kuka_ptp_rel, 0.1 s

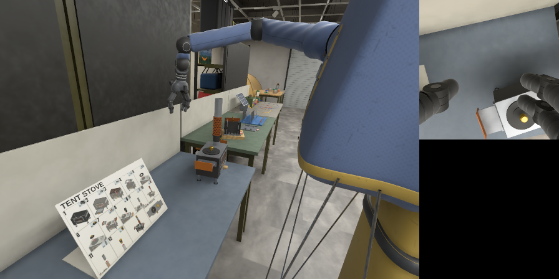R joints 110 43 -120 92 -70 5 -119, 875 -362 467, 15 -4 -99, -23 -97 1, 76, tips 0 -50 176, 15 49 178, -15 49 178. Torso joints 899. Base. Camera 182 664 721, 39 -85 -34, -90 -43 5

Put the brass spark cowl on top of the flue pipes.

PTP_REL {A1 -1.60, A2 -1.99, A3 0.37, A4 -1.22, A5 0.81, A6 -0.83, A7 1.35}
GRIP(77.5)
